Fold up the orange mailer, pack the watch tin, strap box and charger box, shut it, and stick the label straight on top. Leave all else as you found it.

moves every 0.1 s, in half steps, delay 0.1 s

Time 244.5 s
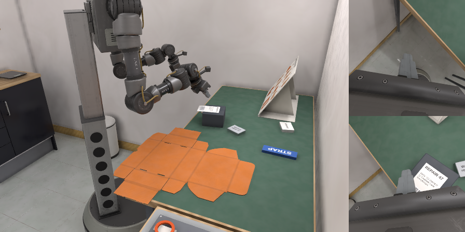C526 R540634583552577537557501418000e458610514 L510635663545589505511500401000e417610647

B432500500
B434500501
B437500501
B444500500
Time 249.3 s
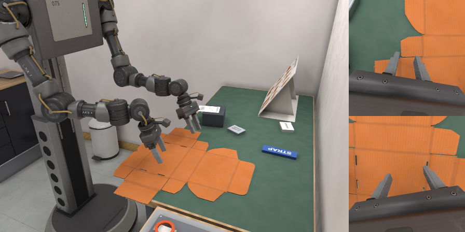C526 R485655472534594495487500401076e387600481 L523653517537588470441497420035e436600576

R506552502 L531532485488466495500
R499532502 L511510496
R497528500
R497532500
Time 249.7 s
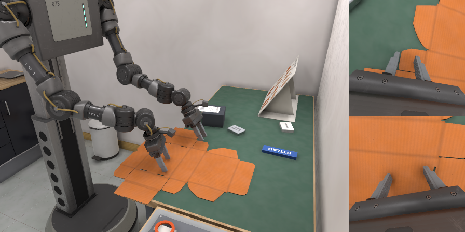C526 R487664472534594495487500401076e392597480 L529659514545585472457493410035e441596571

R497536500
hold
hold
hold
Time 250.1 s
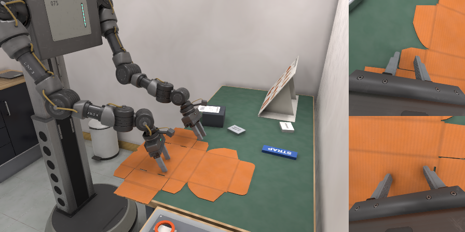C526 R487664472536593495487500401076e393597479 L528658514546584472457493410035e441596571

hold
hold
L507506495
L510508495
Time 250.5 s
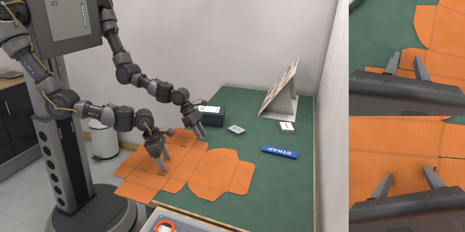C526 R487664472536593495487500401076e393597479 L528658514546584472457493410035e441596571

hold
L508506497
hold
hold
L505506497
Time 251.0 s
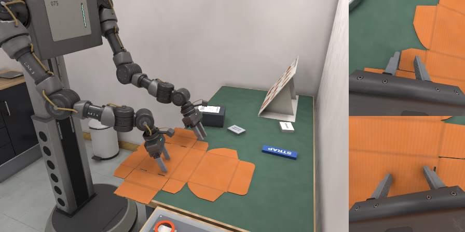C526 R487664472535593495487500401076e393597479 L529659514546584472457493410035e442596571

L505520497
L505534497
L505534497
L504524495
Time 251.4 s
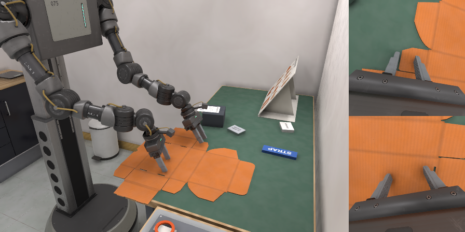C526 R487664472535593495487500401076e393597479 L529662514546584472457493410035e443595571

L501514490
L499508483
L499508483
hold
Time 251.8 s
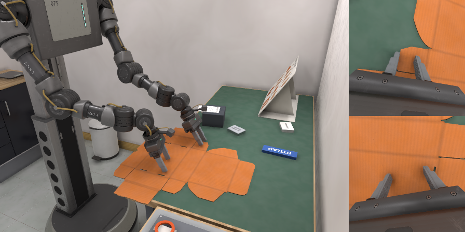C526 R487664472536593495487500401076e393597479 L529664513546584472457493410036e444594570

L501502490
L501494490
L500486487
L499480483
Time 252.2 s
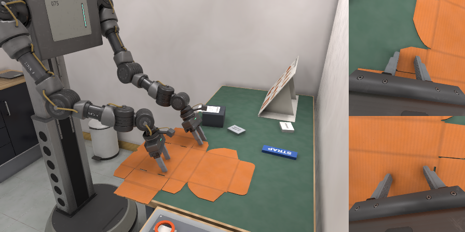C526 R487664472535593495487500401076e393597479 L529663513546584472457494410037e443595569

L494472476
L490466468e491502498
L487468460e496500499
L482474453e498496493
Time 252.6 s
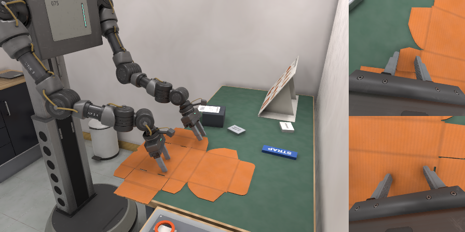C526 R487664472535593495487500401076e393597479 L528656511546584473458494409038e442595569

L479480445e499494489
R497536500 L475492440e500492484
L474508435e503488479
R499536502 L473524433e507486477
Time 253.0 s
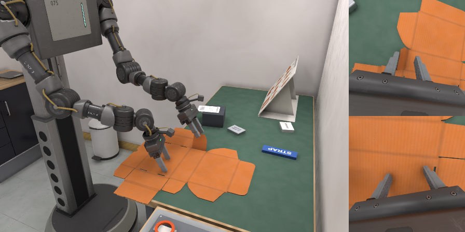C526 R487664472536593495487500401076e393596479 L523647502548584473458495409037e442594568

R497536500500500506500 L474542435e512482476
R497536500 L477558444e517480477
L485570459e518474473
L492574472e519470469
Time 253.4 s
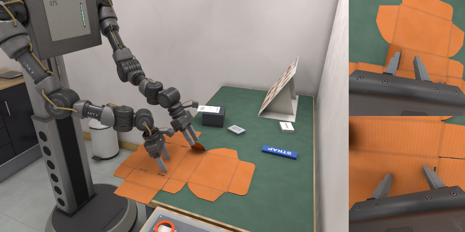C526 R487664472536593495487500401076e393596480 L517649488547583472456494410034e444590562

R497536500 L493550468e520462464
L493546478e520462467
L499532486
R497536500 L504516493
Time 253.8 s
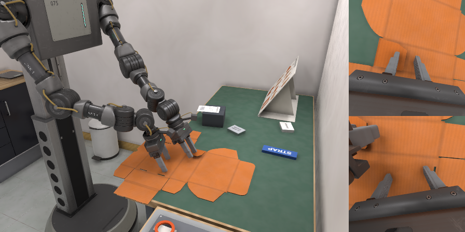C526 R487664472535593495487500401076e393596479 L514661484546584472457493410036e449582555

hold
hold
hold
hold
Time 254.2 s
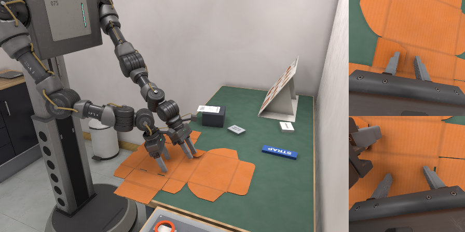C526 R487664472535593495487500401076e393596479 L515661483546584472457493410036e449581554

hold
L510480506
L514450515
L515432526500500500495
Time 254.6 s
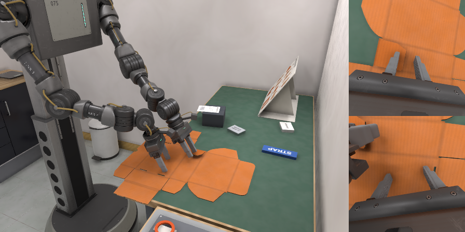C526 R487664472535594495487500401076e393596480 L515658484546584472457493410035e449583556

L504438538498506496500
L491452553495512490484
L473478574493518484500
L459498588493524478490e454568643
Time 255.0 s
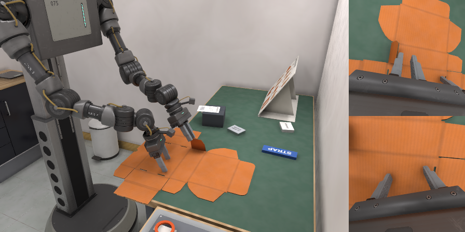C526 R487664472535594495487500401076e393596480 L514646492547582468453493412019e445595572

L451508595492528475500e451558653
L447510589491528477492e449542646
L439514574491526479500
L428518560493522484500
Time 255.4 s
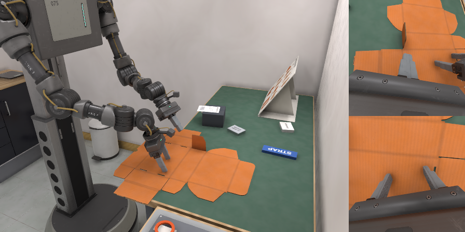C526 R487664472535594495487500401076e393596479 L503646511553572455437498422000e434607601

L418524543493518489500
L409530533494516495500
L403532525495514496500
L402532522495514496500
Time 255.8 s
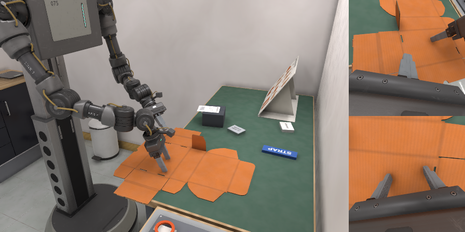C526 R487664472535594495487500401076e393596479 L483650522551564443426500433000e423609621

L405532519495514496500
L405534516495512496500
L413540507495512496500
L431548494497510497500
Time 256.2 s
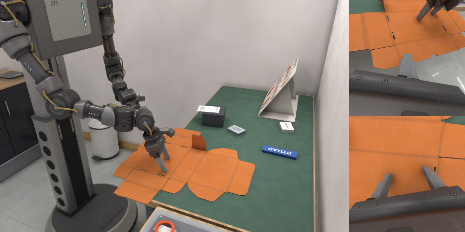C526 R487664472535594495487500401076e393596479 L464656526548560437420500439000e410609631

L465562470497506500500
L499570449
L532566444
L547540454
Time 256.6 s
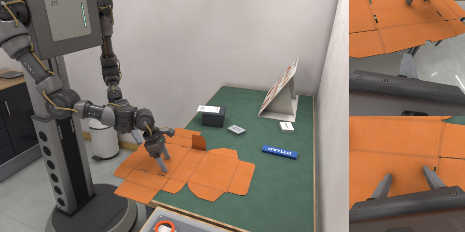C526 R487664472535594495487500401076e393597479 L454667521546558433418500443000e405610626

L540496471
L524456487e519498506
L524436487
L533434483
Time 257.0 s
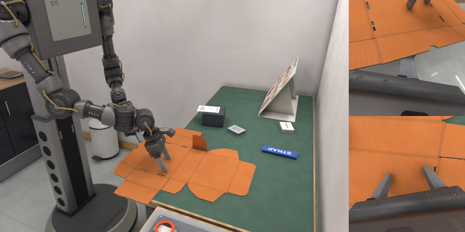C526 R487664472535593495487500401076e393596479 L460666515546559433418500443000e410610620

L541438480
L549448476
L559460471
L563474470
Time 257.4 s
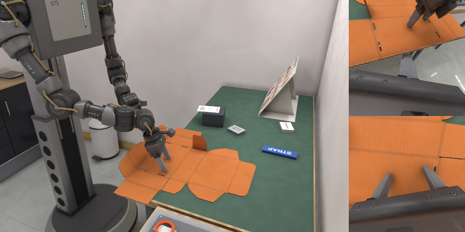C526 R487664472535593495486500401076e393596480 L468655511545559433418500443000e415610619

L565494467
L564512468
L557524473
L542528481
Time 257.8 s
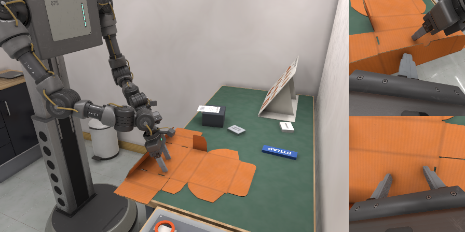C526 R487664472535593495486500401076e393596480 L480655505545559433417500444000e423610613

L528518489
hold
L515510495
hold
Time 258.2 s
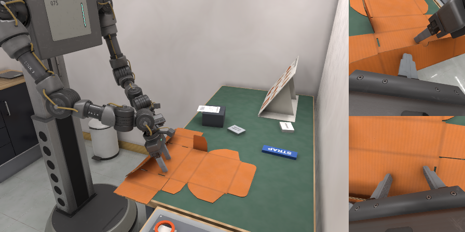C526 R487664472536593495486500401076e393596479 L482656504545559433417500444000e426609610

hold
hold
hold
hold
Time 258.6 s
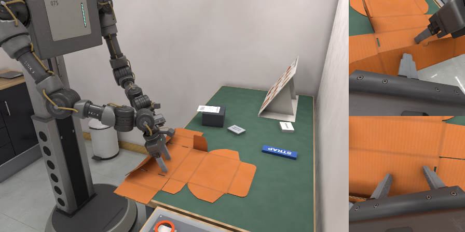C526 R487664472536593495486500401076e393596479 L482657504545559433417500444000e426609609

hold
L513506506502498501500
L507496538503492503500
L500488571510484506500
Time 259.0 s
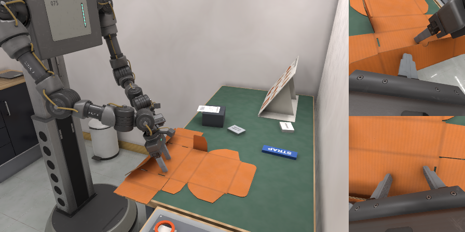C526 R487664472536593495486500401076e393596480 L482656505545559433418499443000e426609610

L481492587518472513500
L471502583523460519500
L468518575525458524500e453506497
L477536570523462525500
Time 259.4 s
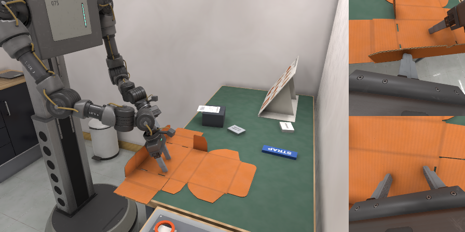C526 R487664472536593495486500401076e393596479 L478654522551571452432499427000e418610617

L495560564517468523500
L507568556514474517500
L508546533509484511500
L505518510
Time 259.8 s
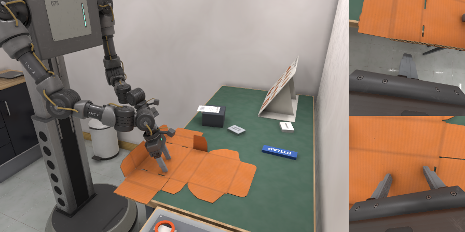C526 R487664472535593495486500401076e393596480 L476664534549582471448500414000e413611615

hold
hold
Le510500506
L505502497e534496519
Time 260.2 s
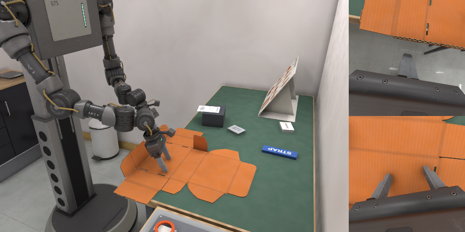C526 R487664472536593495486500401076e393596480 L476665535548583472450500414000e413611615

Le558492528
Le566488530
Le567486529
L508502497502502504500e559486517
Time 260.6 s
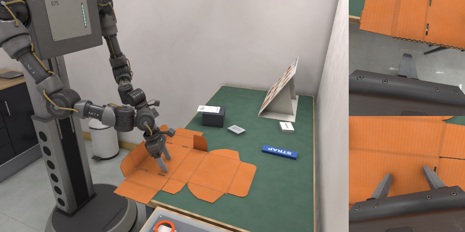C526 R487664472536593495486500401076e393596480 L477665535549583472450500414000e423609619

L528498492512504520500e526496485
L547492491521504537500e492508438
L557490488524504539500e484508402
L559494480515504526500e504500406
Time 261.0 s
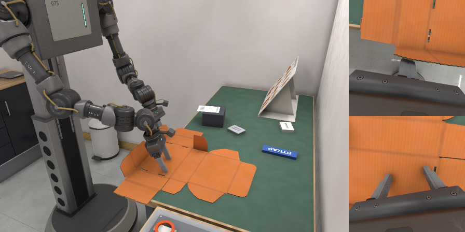C526 R487664472536593495486500401076e393596479 L481664534537590478448500415000e430608616

L559494461507502514500e528490421
L551494446506500508500e539482423
L536492431507500511500e540474413
L513494424510500516500
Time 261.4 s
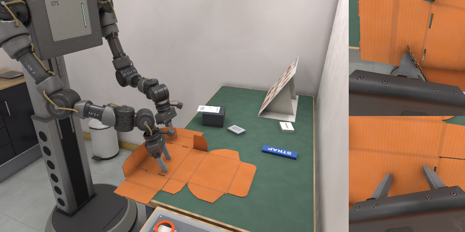C526 R487664472535593495486500401076e393597480 L493662526524596485447500415000e434607598

L490496423513500519500
L468502433514500520500
L453508447513500522500
L443512465512500520500
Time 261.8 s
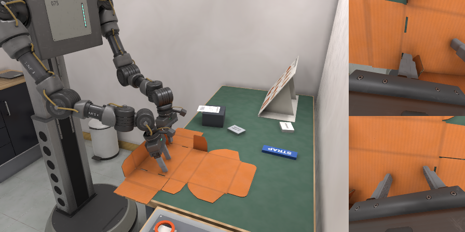C526 R487664472535593495486500401076e393596480 L489661511510599494447500415000e439600579

L449512480508500515500
L470510492505500507500
hold
hold
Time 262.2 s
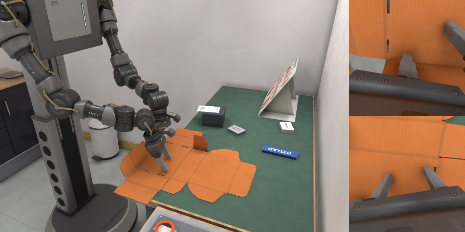C526 R487664472536593495486500401076e393596480 L480662508502600499447500415000e437598572

hold
hold
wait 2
R484490494 L536500492492510491500
R473446485502498504490 L563496485487518481500
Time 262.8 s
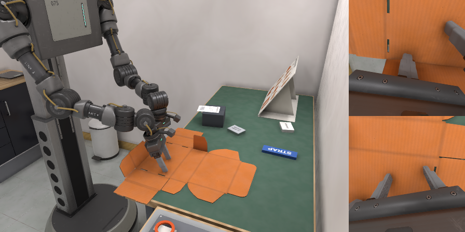C526 R487664472536593495486500401076e393596480 L480662508502600499447500415000e437598572

R469408471500502500500 L554494489490514484500
R453408465498508499460 L523492491494508492540
R432426453498520493460 L525476474488510487540
R419446444496530489460 L539460452481518479540
